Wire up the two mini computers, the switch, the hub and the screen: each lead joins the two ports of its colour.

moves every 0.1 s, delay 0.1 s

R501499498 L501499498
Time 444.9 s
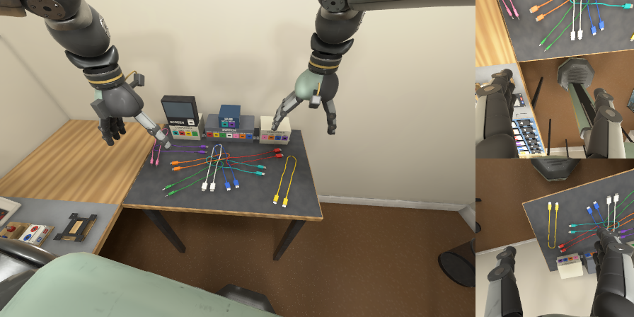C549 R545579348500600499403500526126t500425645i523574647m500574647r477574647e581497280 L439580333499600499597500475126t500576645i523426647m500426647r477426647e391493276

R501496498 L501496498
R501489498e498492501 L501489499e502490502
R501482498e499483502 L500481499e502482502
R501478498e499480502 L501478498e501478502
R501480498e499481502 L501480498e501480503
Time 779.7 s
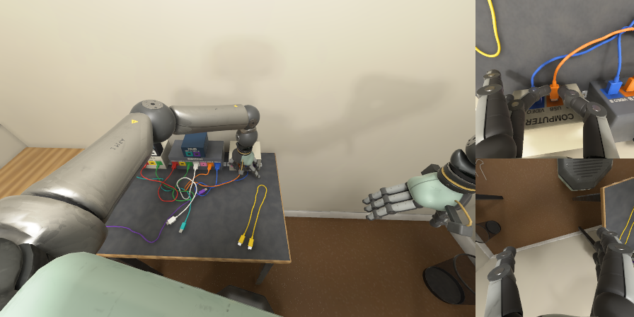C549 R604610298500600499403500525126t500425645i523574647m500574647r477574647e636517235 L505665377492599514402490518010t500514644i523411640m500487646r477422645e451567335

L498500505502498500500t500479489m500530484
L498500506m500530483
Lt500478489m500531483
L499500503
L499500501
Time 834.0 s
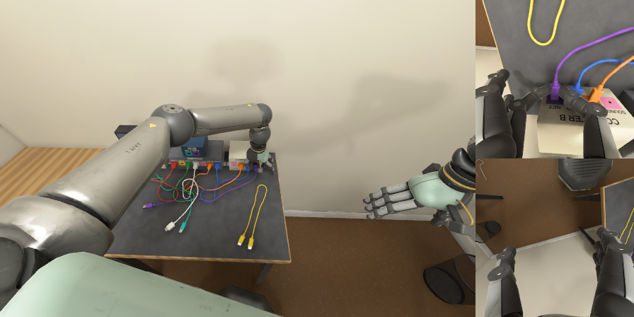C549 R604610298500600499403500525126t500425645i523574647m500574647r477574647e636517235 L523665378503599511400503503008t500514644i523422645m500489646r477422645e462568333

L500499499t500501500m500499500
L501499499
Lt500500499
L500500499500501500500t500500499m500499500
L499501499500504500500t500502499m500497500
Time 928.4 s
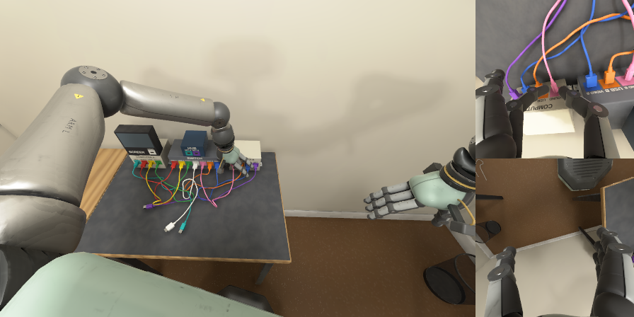C549 R604609298500600499403500525126t500425645i523574647m500574647r477574647e636517235 L494655373510598519409502540017t500517644i523414641m500482646r477408638e427547333

L486494485500524500500i500491493r500493494
L485497485500523501500i500493494
L486499486500523501500i500496496e481505494
L486499485499524500500r500499499e480504493
L486499486499524500500i500497498
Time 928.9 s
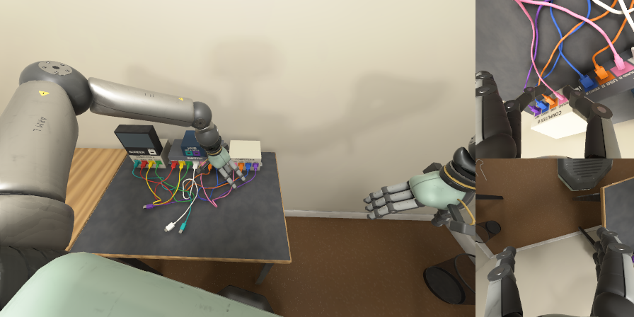C549 R604609298500600499403500525126t500425645i523574647m500574647r477574647e636517234 L486653365517598513436501577026t500522645i523402633m500479647r477398630e414545329

L487499487500524500500i500495495
L488499487500523500500i500496496
L487499487500523501500i500497497
L487499487500524501500i500498498e488505495
L488500487500524500500e489505495
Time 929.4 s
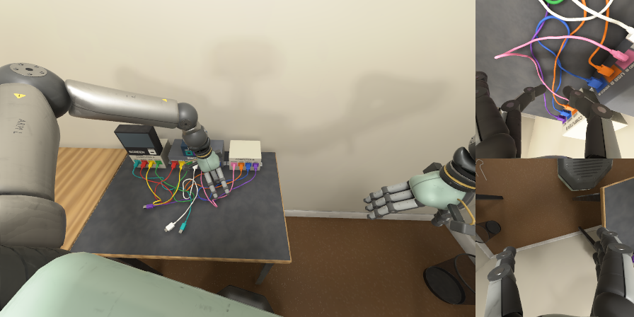C549 R604609298500600499403500525126t500425645i523574647m500574647r477574647e636517234 L479652358520598504475501597026t500522645i523399630m500479647r477398629e407544326

L488500488500523500500
L488499489500524500500
L489499488500524501500e495503498
L489500487500524501500e494505498
L489500488500523500500
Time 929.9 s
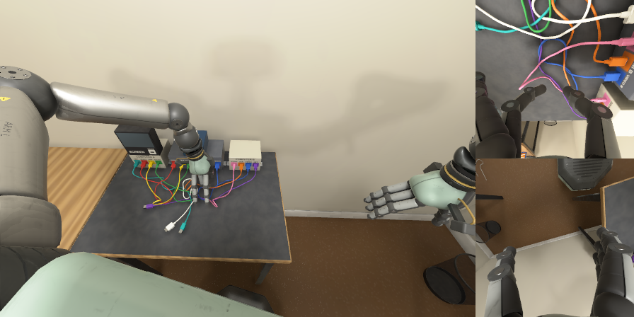C549 R604609298500600499403500525126t500425645i523574647m500574647r477574647e636516235 L473652352520598495521501598026t500522645i523398629m500479647r477398629e401545323

L488500488500524500500
L489499488500524500500
L489499488500524500500e498503499
L489499488500523501500e496504499
L489500487500523500500
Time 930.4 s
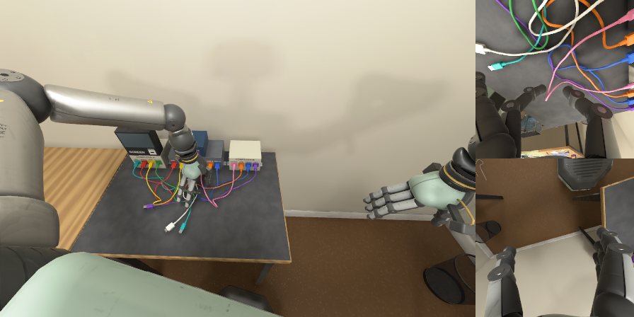C549 R604609298500600499403500525126t500425645i523574647m500574647r477574647e636517235 L467653345515598487562501578026t500522645i523398629m500479647r477398629e399545321

L489500488500523500500
L489499488501523500500e499503499
L490499487501524500500e498504499
L489500487500523501500
L488501487500524501500
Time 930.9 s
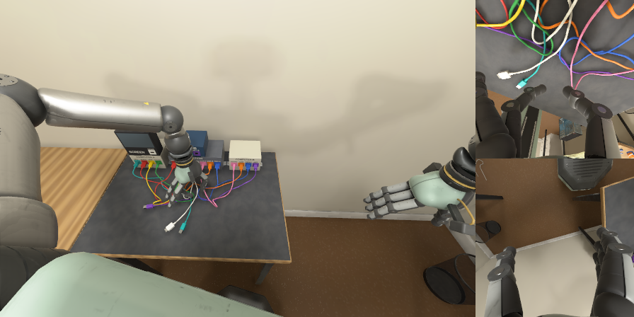C549 R604609298500600499403500525126t500425645i523574647m500574647r477574647e636517235 L461653339508598482590500543026t500522645i523398629m500479647r477398629e397546320

L488502487500524500500
L488502487500523500500
L488502486500523500500
L488504486500524500500
L488505487500523500500e497506499
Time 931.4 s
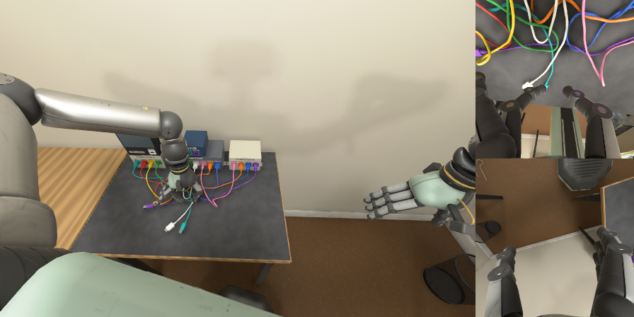C549 R604609298500600499403500525126t500425645i523574647m500574647r477574647e636517235 L454654332499598480600501499026t500522645i523398629m500479647r477398629e396545320

L488506486500523500500e495508498
L487507485500524500500e498504499
L487509485500524500500
L487510484500523500500
L486511483500523500500
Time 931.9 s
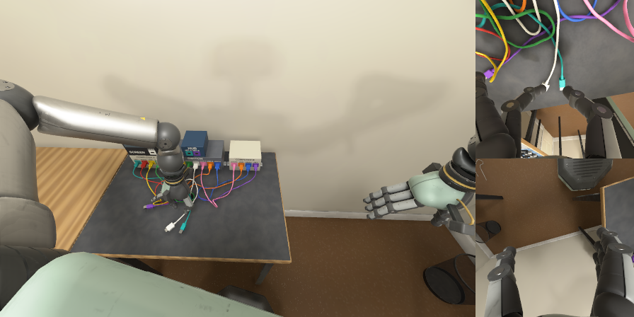C549 R604609298500600499403500525126t500425645i523574647m500574647r477574647e636517235 L447658325491598483589500455026t500522645i523398629m500479647r477398629e394548319

L485513484501523500500e494510496
L485521485501519500500e492519495
L487527485500515500500
L492518491500508500500
L497506497
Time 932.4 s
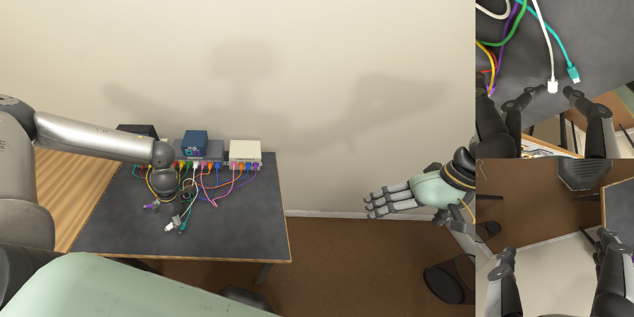C549 R604609298500600499403500525126t500425645i523574647m500574647r477574647e636516235 L440668317486598487566500425026t500522645i523398629m500479647r477398629e391554317

hold
hold
hold
hold
L498502500500501500500
L497505501e500506499
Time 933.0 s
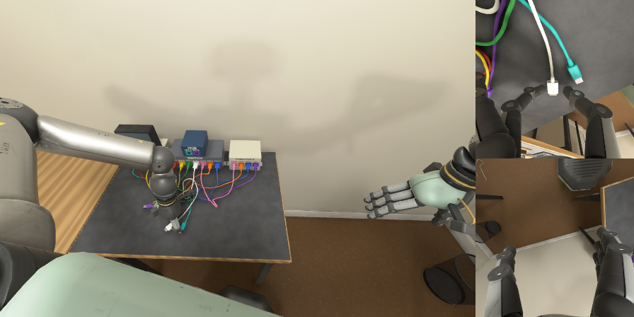C549 R604609298500600499403500525126t500425645i523574647m500574647r477574647e636516235 L439669316485598488565500424026t500522645i523398629m500479647r477398629e391555316

L498507501500501500500e499509499
L499508500e501510500
Le500506500
hold
L499501499
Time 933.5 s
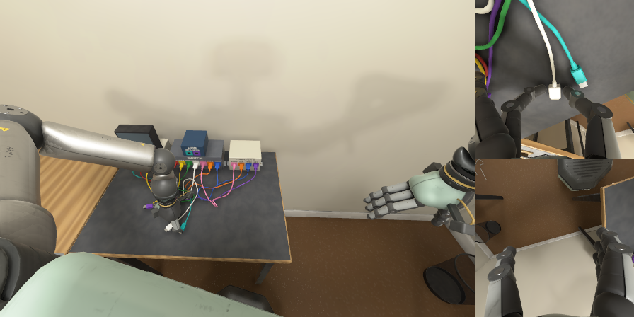C549 R604609298500600499403500525126t500425645i523574647m500574647r477574647e636516235 L438673317485598488563500423026t500522645i523398629m500479646r477398629e390558316

Lt500501500
Lt500499500m500501500
L500505500t500496500m500505500
L500509500
L500510500
L500510501
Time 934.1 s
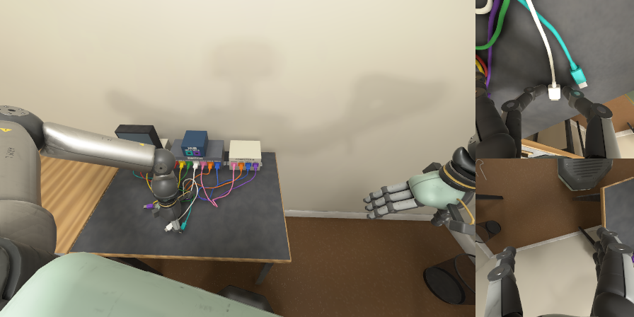C549 R604609299500600500403500525126t500425645i523574647m500574647r477574647e636517236 L438673318485598488563500422025t500521644i523398629m500479646r477398629e390559317

L500510502
Lt500497500
L501508502
L501505502
L500498501t500497501m500504501
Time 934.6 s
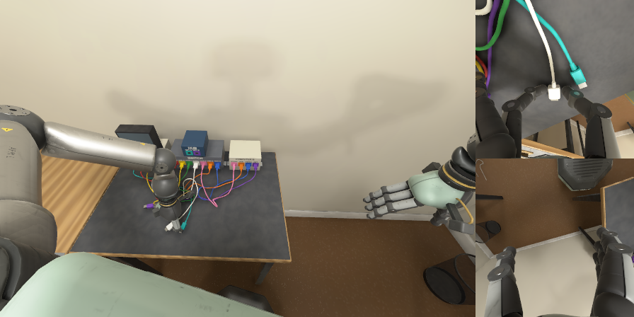C549 R605609299500600499403500525126t500425645i523574647m500574647r477574647e636517236 L439673318485598488563500422022t500520644i523398629m500481646r477398629e391559317

L500491500t500497501m500504501
L500491499t500499501m500505500
Lt500496499i500501501m500507498
Lt500489496i500503503m500517493r500505504
Lt500483493i500505504m500525488r500506505
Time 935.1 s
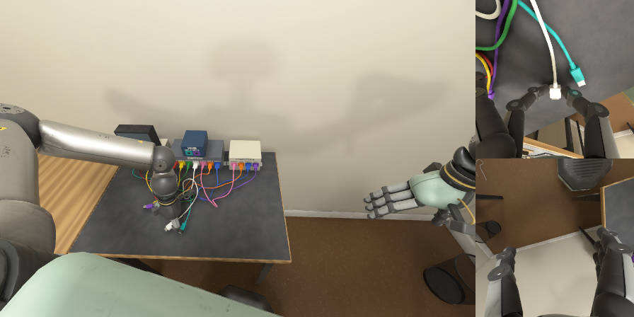C549 R604609298500600499403500525126t500425645i523574647m500574647r477574647e636516235 L439670317485598488563500423017t500519645i523398629m500485647r477398629e390558316

Lt500482493i500506505m500525488r500506505
L501499500500498500500t500485494i500506505m500522490r500506505
L506495499499490501500t500488495i500506505m500519492r500507505
L512491499498482502500t500489496i500507505m500516493r500507505
L516493499497478502500t500491497i500507504m500514495r500507504
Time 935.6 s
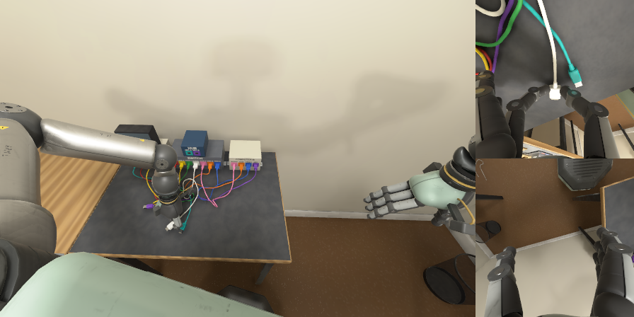C549 R604609298500600499403500525126t500425645i523574647m500574647r477574647e636516235 L441669317486598485571500430015t500517645i523406636m500485647r477408637e391558316

L516496499497477502500t500492497i500507504m500513495r500507504
L515499499498478502500i500507504m500512495r500507504
L514500499498479502500t500493498i500507504m500512496r500507504
L509502499498487501500i500507504m500511496r500507504
L502504499i500506503
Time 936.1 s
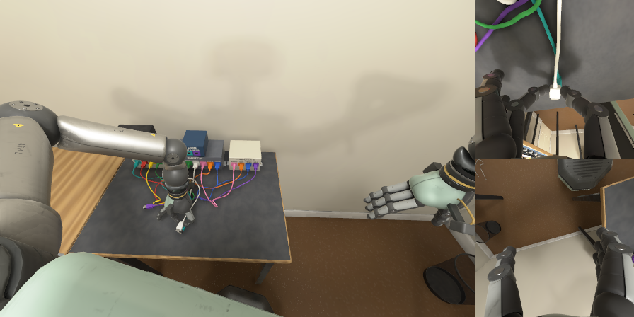C549 R604609298500600499403500525126t500425645i523574647m500574647r477574647e636516235 L449668317490596476593501464015t500518645i523417642m500485647r477418643e396559320

L499504499500499500500r500503501
L499502499t500493498i500501500m500510496r500500499
L500502499r500499499
L500502499
L499502499t500494498i500498499r500498499
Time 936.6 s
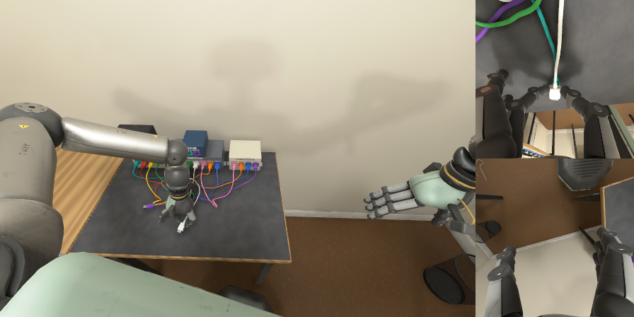C549 R604609298500600499403500525126t500425645i523574647m500574647r477574647e636517235 L449670317490596475594501465016t500518645i523421644m500485647r477421644e397560321

L499503499
Lm500510497
Lr500499500
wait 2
Lt500489496i500497499m500516494r500498499
L499501499t500483493m500525488
L499500499t500481491i500500501m500529485r500501500
L500498499t500481491i500503502r500503501
L500494499r500504502
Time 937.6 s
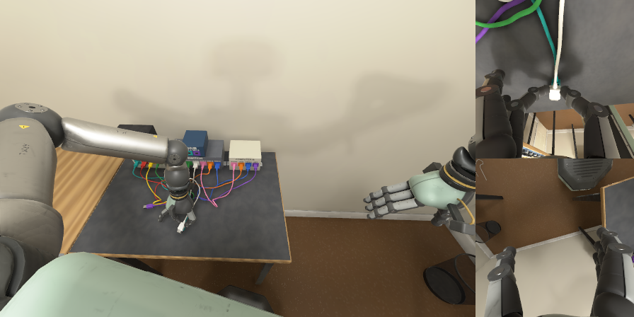C549 R604609298500600499403500525126t500425645i523574647m500574647r477574647e636516235 L449670317490596475594501465014t500517645i523417643m500485646r477418643e397560320

L500488500i500501500
L500481505500497500500e498487499
L501477512500491500500i500501500r500501501
L501476516500477500500i500503501
L499477518500465500500
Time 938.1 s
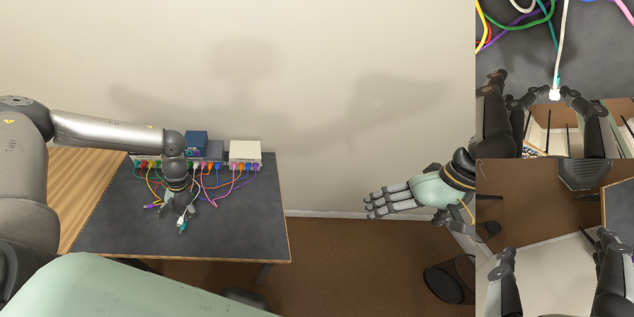C549 R604609298500600499403500525126t500425645i523574647m500574647r477574647e636517235 L450661321493596474597501476014t500517644i523420644m500485646r477421645e395556320

L498479518500461500500
L498482517500460500500
L498485517500459499500
L498487517500459499500
L497488516500459500500e484498484
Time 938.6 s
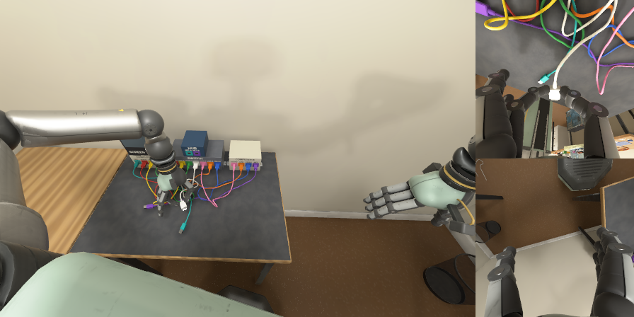C549 R604609298500600499403500525126t500425645i523574647m500574647r477574647e636517235 L449651331513596476587501550014t500517644i523422645m500485646r477422645e384554311

L497489515500460500500e485497485
L496489515500460500500
L494490514500460500500
L492491514500458500500
L490493513500459499500
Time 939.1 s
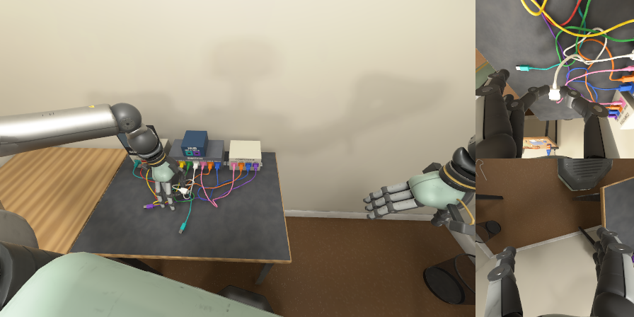C549 R604609298500600499403500525126t500425645i523574647m500574647r477574647e636517235 L447646340526596492527501596014t500517644i523422645m500485646r477422645e376554301

L488495512500460499500
L487496511500460500500
L485497510500458500500
L484497510500459500500
L483498510500460500500
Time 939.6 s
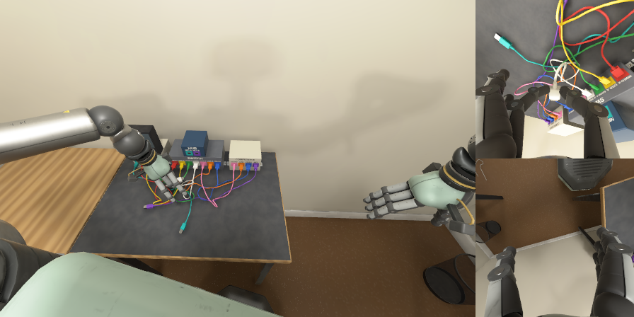C549 R605609298500600499403500525126t500425645i523574647m500574647r477574647e636517235 L440644348524596513450501587014t500517644i523422645m500485646r477422645e370556291

L482499511500460500500
L481499511500459500500
L478499512500460500500e501497504
L473500513500465500500
L467501514500473500500
